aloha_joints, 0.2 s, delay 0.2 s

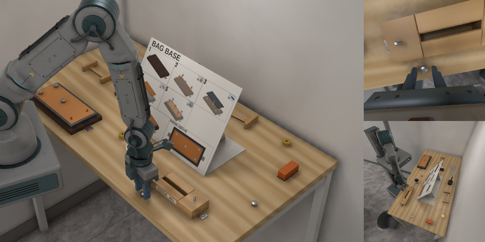R joints 25 42 -3 130 13 8 -50, 387 -171 22, 0 0 -100, 19 -98 0, 35. Torso joints 599. Base. Camera 1 -1284 1202, 33 72 -62, 91 -42 0
[0.432, 0.733, -0.054, 2.269, 0.224, 0.144, -0.881, 0.32, 0.599, 0.000, 0.000, 0.000]

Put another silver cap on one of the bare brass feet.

[0.436, 0.754, -0.048, 2.265, 0.225, 0.125, -0.881, 0.32, 0.599, 0.000, 0.000, 0.000]
